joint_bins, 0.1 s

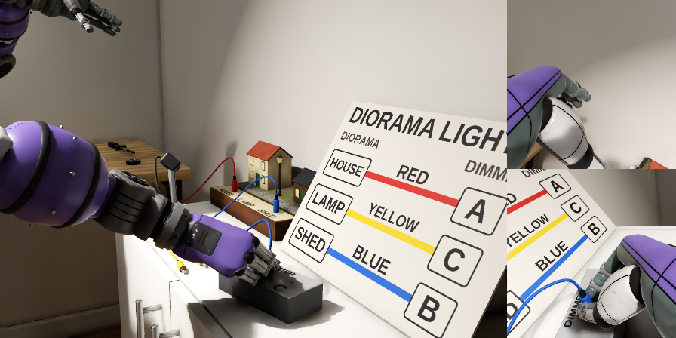R joints 66 89 -63 100 4 -36 165, 546 -542 856, 77 19 -60, 25 -97 1, 2, tips 17 35 124, 17 59 126, 6 45 63, -10 43 56. L joints 121 50 -45 131 54 -101 119, 517 139 1211, 59 -54 -60, -74 -66 -13, 96, tips 15 12 123, 21 -106 124, 4 -106 125, -13 -107 122. Torso joints 355. Base. Camera 163 -1159 1159, 49 84 -22, 86 -51 0

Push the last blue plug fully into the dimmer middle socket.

128 128 128 128 128 128 128 10 128 127 128 128 129 128 128 128 128 128 128 128 128 128 128 128 128 128 128 255 128 128 128 128 128 128 128 128 128 128 128 128 128 128 128 128
